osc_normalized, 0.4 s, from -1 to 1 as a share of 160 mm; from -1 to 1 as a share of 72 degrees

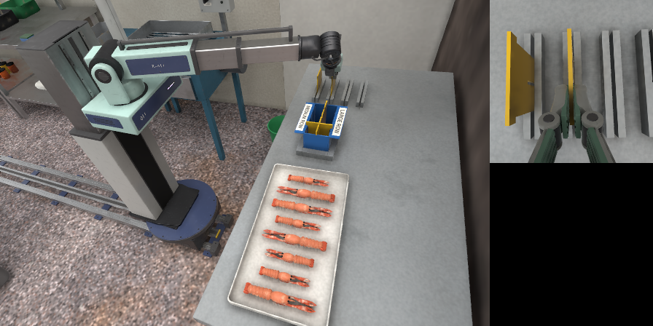R 768 383 106, 0 56 -83, 100 1 0, 3. Base. Camera 929 -712 799, -35 59 -73, 92 37 -15

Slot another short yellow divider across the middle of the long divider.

[-0.007, -0.103, 0.375, -0.015, 0.006, -0.055, 1.00, 0.000, 0.000, 0.000]
